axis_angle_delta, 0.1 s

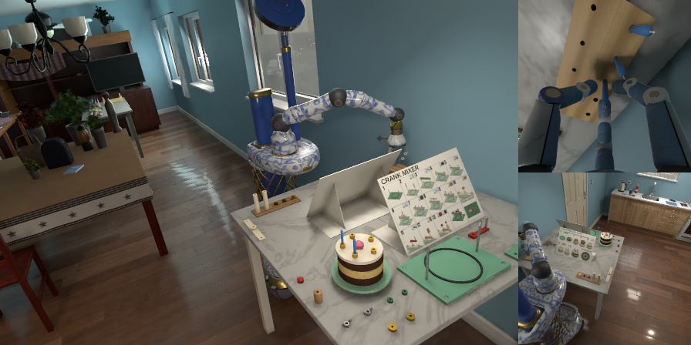R 411 490 56, 0 1 -100, 1 100 1, 23, tips 0 -19 147, 17 10 146, -17 10 147. Base. Camera 1688 -827 876, -85 34 -41, 43 89 -16

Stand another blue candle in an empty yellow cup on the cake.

position: 0.0 0.0 0.0; rotation: 0.47 -0.88 0.01 0.1; gripper: 2.1; thumb: 0.0 0.2 0.0; index: -0.2 -0.1 0.0; middle: 0.2 -0.1 0.0
base: 0.0 0.0 0.0
